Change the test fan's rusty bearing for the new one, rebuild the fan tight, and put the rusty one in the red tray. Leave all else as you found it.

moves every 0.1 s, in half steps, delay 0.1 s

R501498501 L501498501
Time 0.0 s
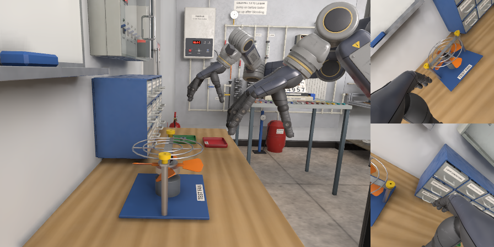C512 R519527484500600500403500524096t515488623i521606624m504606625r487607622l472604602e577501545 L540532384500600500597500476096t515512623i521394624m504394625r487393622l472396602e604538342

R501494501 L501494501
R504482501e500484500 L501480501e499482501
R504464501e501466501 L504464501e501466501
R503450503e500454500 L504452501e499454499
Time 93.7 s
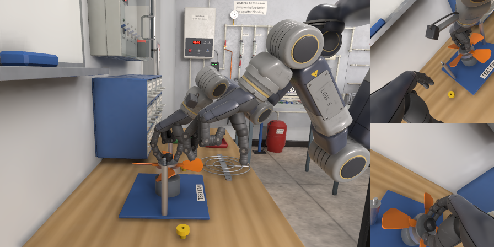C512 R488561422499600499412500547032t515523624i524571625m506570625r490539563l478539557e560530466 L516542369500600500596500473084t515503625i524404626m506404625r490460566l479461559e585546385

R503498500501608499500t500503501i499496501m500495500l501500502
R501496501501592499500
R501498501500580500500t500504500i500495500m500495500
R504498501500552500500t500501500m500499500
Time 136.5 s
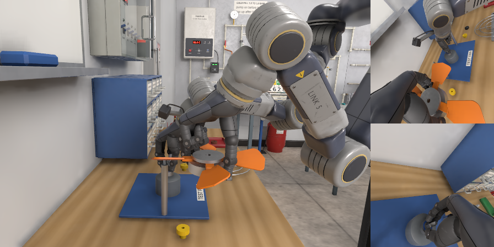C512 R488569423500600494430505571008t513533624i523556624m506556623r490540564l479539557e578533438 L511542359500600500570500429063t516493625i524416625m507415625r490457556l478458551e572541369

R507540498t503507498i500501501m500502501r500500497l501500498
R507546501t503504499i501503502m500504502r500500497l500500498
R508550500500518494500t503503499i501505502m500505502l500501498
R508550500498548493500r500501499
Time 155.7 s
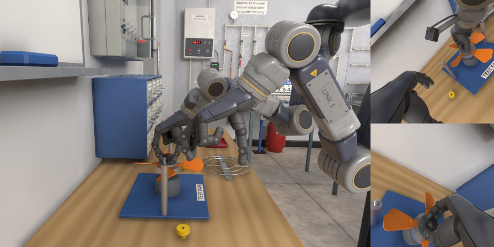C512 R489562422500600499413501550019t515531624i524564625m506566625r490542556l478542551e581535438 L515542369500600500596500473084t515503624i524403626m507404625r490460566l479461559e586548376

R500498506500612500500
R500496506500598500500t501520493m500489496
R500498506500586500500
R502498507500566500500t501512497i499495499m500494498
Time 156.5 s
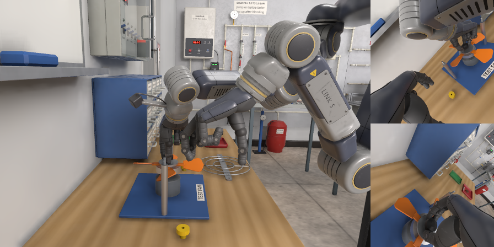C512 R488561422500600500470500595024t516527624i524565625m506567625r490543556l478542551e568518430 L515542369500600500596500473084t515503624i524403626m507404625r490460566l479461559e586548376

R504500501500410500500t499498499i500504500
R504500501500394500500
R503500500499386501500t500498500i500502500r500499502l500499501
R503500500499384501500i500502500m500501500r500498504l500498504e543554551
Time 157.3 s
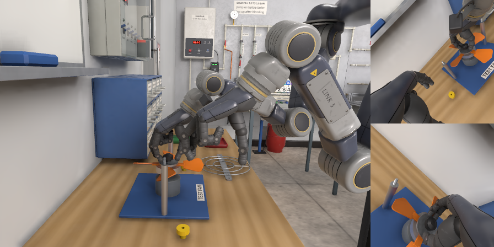C512 R489562423500600500405500469032t515524624i524570625m506571625r490541563l479540557e582541448 L515542369500600500596500473084t515503624i524403626m507404625r490460566l479461559e586548376

R501500501500388500500r500500502l500500502
R503498503500384500500r500500502l500500502
R503498503497382500500t500504500i500497501m500496500r500500502l501499502e414448518
R501498501499384499500t500506500m500495500
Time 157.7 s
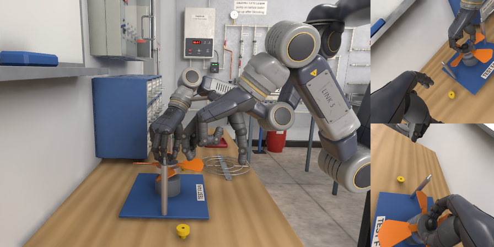C512 R489562423500600501461501408031t515524625i524570625m506570625r490541565l479539559e568534453 L515542369500600500596500473084t515503624i524403626m507404625r490460566l479461559e586548376

R501496501499394499500t500506500i500496500m500495500
R502496504499436499500t500501500i499499500m500499500
R503496503497488500500t500508498i499496499m500497499r500500499l500500499
R504498501499548501500t501518494i499491497m500491496r500500497l500500497
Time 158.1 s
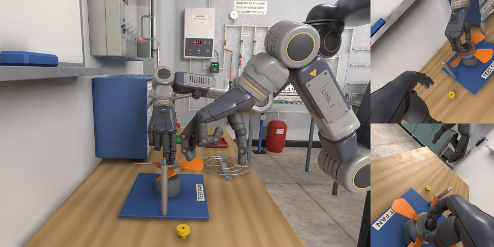C512 R489562423500600500508500400023t515529624i523566625m506567626r490541566l479539560e557524456 L515542369500600500596500473084t515503624i524403626m507404625r490460566l479461559e586548376

R504500498500592500500t502526490i498487496m499487494
R503498500500612500500m499487494r500500497l501500497
R501498499500618500500t503525490i498487496m499485494r500500497l501501497e584552475
R500498500500618500500
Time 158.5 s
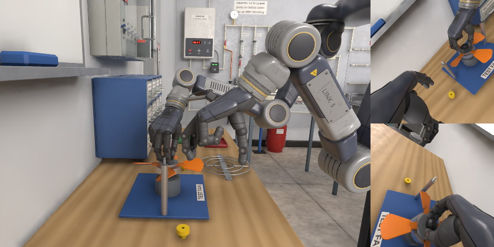C512 R489562423500600500436500423019t515531624i523564625m506567625r491540562l479539556e574538452 L515542369500600500596500473084t515503624i524403626m507404625r490460566l479461559e586548376

R500498500500614500500r500500497l500500498
R500498500500612500500l500500498
R499498501500610500500r499500497l500500498
R499498501500612500500
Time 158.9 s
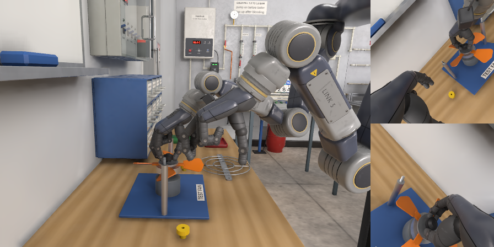C512 R489562422501600499400501496019t516531624i524564625m506566625r490540559l479540553e584540446 L515542369500600500596500473084t515503624i524403626m507404625r490460566l479461559e586548376

R500498503501616501500t502524491i498488496m500487495r500501498l500501499
R499498504501620501500
R499498504500620500500t502523492i499489497r500501499l500501499
R500498506500610500500t502522492m499488496r499501499l500501499
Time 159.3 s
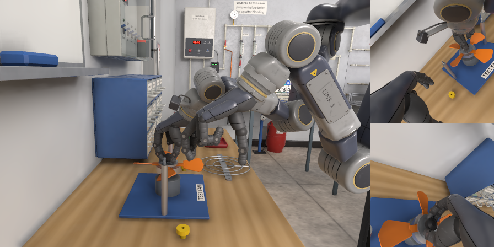C512 R488562422500600499433501574019t516531624i524564625m506566625r490541557l479541552e577529434 L515542369500600500596500473084t515503624i524403626m507404625r490460566l479461559e586548376

R500498506501594501500i499490497
R500498506500582500500t502520493i498491497m499489496r500501499
R500498506500552500500t501519494i498492498m500490496r500501499
R502498504500520500500t501518494i498493498m500491496
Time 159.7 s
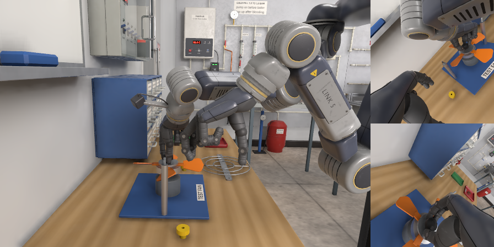C512 R488562422500600500484500599020t515530624i524563625m506565625r490542556l478541551e564513430 L515542369500600500596500473084t515503624i524403626m507404625r490460566l479461559e586548376

Rt501517494
Rt502517495i499494498m500492497
Rt501514496i499495499m500493498
R503498503500498500500t500506498i500498499m500497499
R503498503500492500500t500499500i500501500m500501500
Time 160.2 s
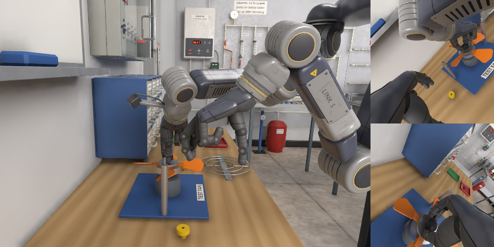C512 R488562422500600500486500599021t515529624i523564625m506565625r490543556l478541551e563512430 L515542369500600500596500473084t515503624i524403626m507404625r490460566l479461559e586548376

R503498503500466500500t500499500i500502500m500502500
R503498503497438500500t500498500i500503500m500503500e557570504
R504500501500420500500t500497500i500504500m500504500
R504500501500404500500t499496500i500504500r500500503l500500502
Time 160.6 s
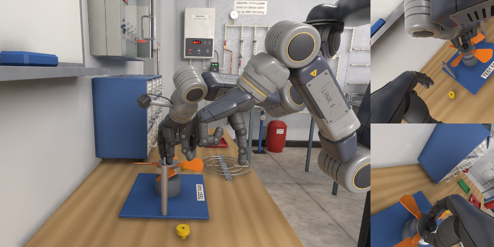C512 R488562422500600500449500586028t516525624i523567625m506569625r490543556l478541551e574524431 L515542369500600500596500473084t515503624i524403626m507404625r490460566l479461559e586548376

R503500500500390500500t499497500i500504500r500499504l500499503
R501500501499384501500m500501500r500498507l501498506
R504498501499386501500
R503498503501388501500r500500503l500500503
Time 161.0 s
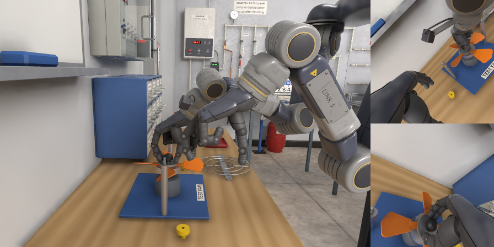C512 R489562422501600500402501520033t515522624i523571625m506571625r490541563l479539557e584538442 L515542369500600500596500473084t515503624i524403626m507404625r490460566l479461559e586548376

R503498503501390501500r500500502l500500502
R503498503500390500500r500500502l500500502
R503498503499388499500
R501498501499386499500r500500502e435472519
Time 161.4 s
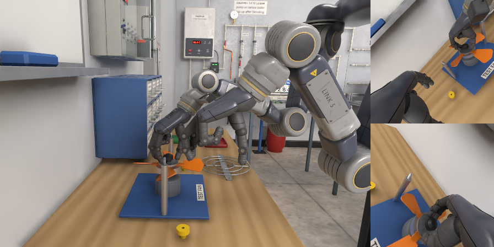C512 R489562422500600501419501441034t515522624i523571625m506571625r490541565l478539559e579540450 L515542369500600500596500473084t515503624i524403626m507404625r490460566l479461559e586548376

R500498503497384500500
R500498503497382500500t500505500i500496500m500495500
R502498504499384499500
R503496506499414499500t500505500i500496500m500495500
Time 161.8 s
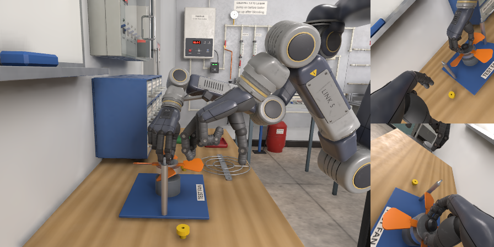C512 R489562422500600500493500400027t515526624i523568625m506567625r490541566l478540559e561528455 L515542369500600500596500473084t515503624i524403626m507404625r490460566l479461559e586548376

Rt500504500i500496500m500496500
R504498501500518500500t499500500i500501500m500499499
R504498498500572500500t501509497i499496499m500494497r500500498l501500499e557550480
R503500500500606500500t502520493i499492497m500489495r500500497l501500497
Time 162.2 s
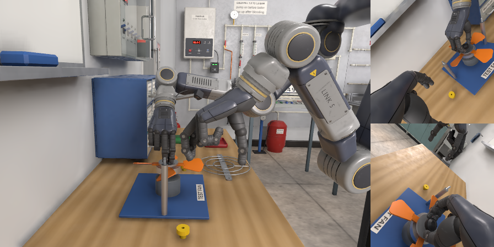C512 R489562423500600500485500401023t514528624i523566625m506566625r490541566l479540559e563529454 L515542369500600500596500473084t515503624i524403626m507404625r490460566l479461559e586548376

R503500500500616500500t504527490i499488496m499487495
R503498500500618500500r500500497
R501498499500616500500i498488497m499486495r500500497l500500498
R500498500500614500500t505524491l500500498
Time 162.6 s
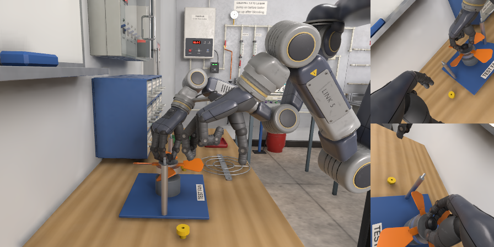C512 R489562422501600500416500447020t514531623i524565625m505565625r490540562l479540556e580540450 L515542369500600500596500473084t515503624i524403626m507404625r490460566l479461559e586548376

R500498500500612500500i498487496r500500497l500501498e533500462
R500498500501612501500
R500498500501612501500m500488495r500501497l500501498
R500498500501614501500
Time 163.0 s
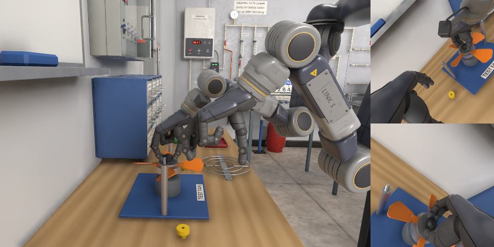C512 R489562422500600499404500526019t516530624i524565625m505564625r490541559l479541554e584538441 L515542369500600500596500473084t515503624i524403626m507404625r490460566l479461559e586548376

R499498501500616500500t502523492i498488497m501489496r500501498l500501498
R499498501501616499500
R499498501501602499500i498489497m500490496r500501498l500501498
R500498503500586500500t503522492
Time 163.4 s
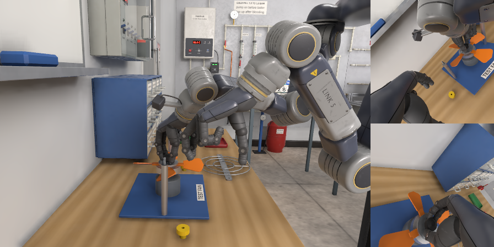C512 R488562422500600500454500589020t514530624i524564625m506564625r490542557l478542551e572523431 L515542369500600500596500473084t515503624i524403626m507404625r490460566l479461559e586548376

R500498503500572500500t503515496i498493498m500493498
R500498503500540500500t501505499i500498499m501498499r500500501l500500501
R500498503500502500500t500499500i500501500m501501500
R501498501500460500500t501498500i501503500m500502500
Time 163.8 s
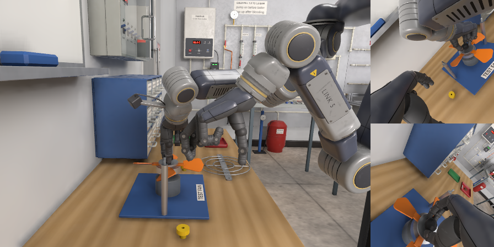C512 R488562422500600500483500598023t514528624i524565625m507565625r490542557l478542551e565513429 L515542369500600500596500473084t515503624i524403626m507404625r490460566l479461559e586548376

R501498501500430500500t501498500i500504500m500503500
R503498500500414500500t500496500i500505500m500504500r500499501
R504500501500400500500i500503500m500504500r500498503l501498503e567580533
R504500501500388500500t500497500r500499506l500499503
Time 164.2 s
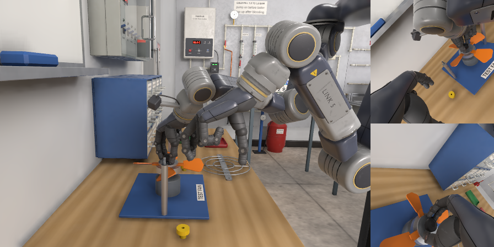C512 R488562422500600500429500570031t515524624i524570625m506570625r491541558l478541552e578530434 L515542369500600500596500473084t515503624i524403626m507404625r490460566l479461559e586548376

R504498504500384500500m500501500l501498505
R503498503499386501500r500500504l500500503
R503498503499390501500
R503498503500392500500i499500500r500500502l500500502
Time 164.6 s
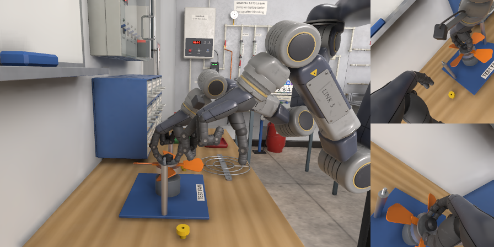C512 R489562422500600500400500493033t515523624i524570625m506571625r491540564l478540557e584540445 L515542369500600500596500473084t515503624i524403626m507404625r490460566l479461559e586548376

R503498503500390500500r500500502
R503500503499386499500
R500498503499384499500
R500498503499382499500t500502500i500499500m500497500l500499501e416450519
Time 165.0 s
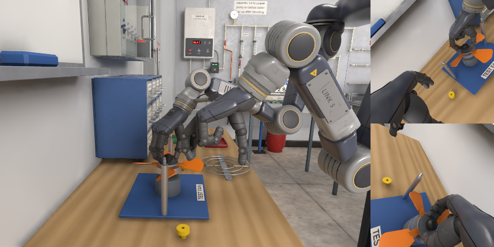C512 R489562422500600501439501421033t515523624i523570625m506571625r491540566l478540558e574537451 L515542369500600500596500473084t515503624i524403626m507404625r490460566l479461559e586548376

R502498504499384499500t500504500i500496500m500495500
R503498503497388500500t500504500m500495500
R502496504497424500500t500504500i500496500m500495500
R503496506500470500500t500504500i500496500m500501500
